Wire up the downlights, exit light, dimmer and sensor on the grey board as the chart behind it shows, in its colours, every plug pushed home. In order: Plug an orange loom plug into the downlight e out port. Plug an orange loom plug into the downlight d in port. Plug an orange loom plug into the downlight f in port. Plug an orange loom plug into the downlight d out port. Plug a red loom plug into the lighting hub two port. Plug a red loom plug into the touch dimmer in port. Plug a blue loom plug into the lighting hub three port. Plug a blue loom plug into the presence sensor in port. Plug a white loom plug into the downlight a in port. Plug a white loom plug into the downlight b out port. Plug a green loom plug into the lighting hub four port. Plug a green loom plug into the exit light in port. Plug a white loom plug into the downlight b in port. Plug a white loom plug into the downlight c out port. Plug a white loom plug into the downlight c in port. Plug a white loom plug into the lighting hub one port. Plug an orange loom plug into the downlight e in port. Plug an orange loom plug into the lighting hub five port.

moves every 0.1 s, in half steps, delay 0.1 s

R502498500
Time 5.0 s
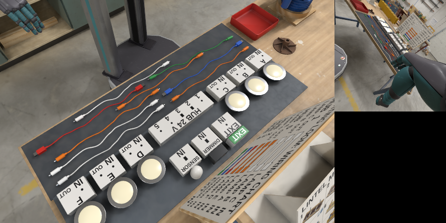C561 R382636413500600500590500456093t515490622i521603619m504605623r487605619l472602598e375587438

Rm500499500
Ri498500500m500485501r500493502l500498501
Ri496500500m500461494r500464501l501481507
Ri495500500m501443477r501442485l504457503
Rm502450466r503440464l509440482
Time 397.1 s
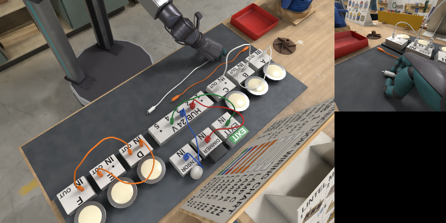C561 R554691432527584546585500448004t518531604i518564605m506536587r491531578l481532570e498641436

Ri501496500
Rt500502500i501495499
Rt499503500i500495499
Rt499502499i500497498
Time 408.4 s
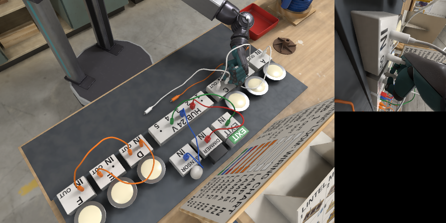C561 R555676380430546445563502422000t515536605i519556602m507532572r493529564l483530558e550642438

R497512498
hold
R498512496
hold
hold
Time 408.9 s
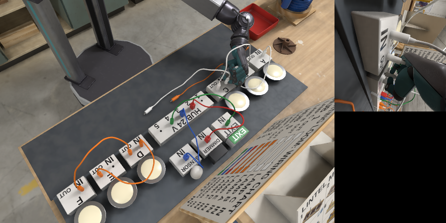C561 R555676380430547445563503422000t515536605i519556602m507532570r493529564l483531557e550642438

R498512496501500503500
R498512496503500499500
R498512496505500496500
R498512496506500494500
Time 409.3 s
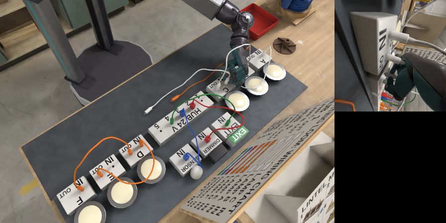C561 R555676380431549446563503422000t515536605i519556602m507532570r493529564l483531557e549641438

R498512496506500494500
R498514496507500493500
R498514496507500493500
R498514496506500494500
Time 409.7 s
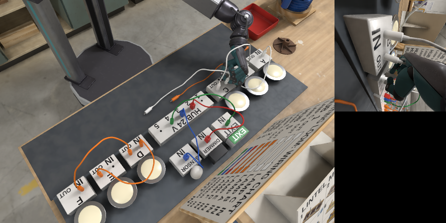C561 R555677380435555449563503422000t514536605i519556602m507532570r493529564l483531557e548639437

hold
hold
hold
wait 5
R497512498
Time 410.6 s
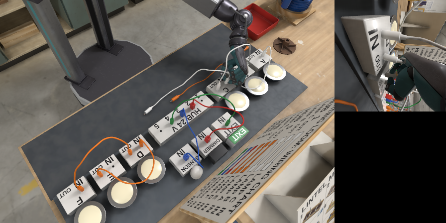C561 R555677380436558450563503423000t514536605i519556602m507532570r493529564l483531557e547638436

R497514498
R497514498
R496514500
R496516500
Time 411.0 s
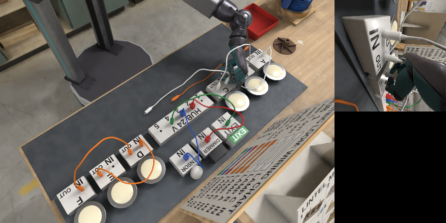C561 R555677380436558450563503423000t514537605i519556602m507532570r493529564l483531557e547638437

hold
R497514498502500501500
R497516498
hold
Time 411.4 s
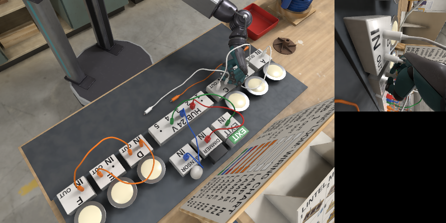C561 R554678380436558450563503423000t514536605i519556602m507532570r493529564l483531557e547638437

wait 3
R497514498
hold
hold
R499502497500500500500t504512492i502490494
R497502498t500501499i500499499l501500500
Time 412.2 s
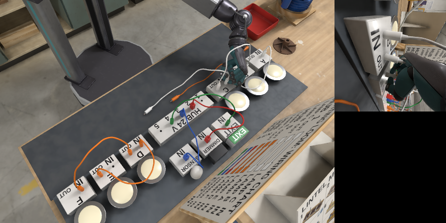C561 R555678380436558450563503423000t514536605i519556602m507532570r493529564l483531557e547638437

Rt500499500i500501500l500500501
Rl499500500
Rt500499499i500500501l501500500
Rt500499499l501500500
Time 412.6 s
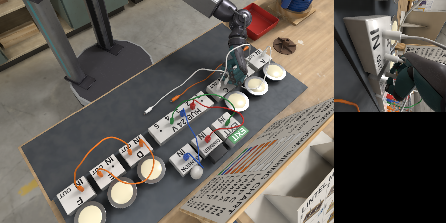C561 R554678380436559450563503423000t514535606i519558602m507532570r492529564l482531557e546638437

Rt500495499i499504501
Rt501492500i498509502m500501507r500500505l500500506
Rt503491500i498512502r499501510l500500505
Rt503496499i499507501m499503511l500501509
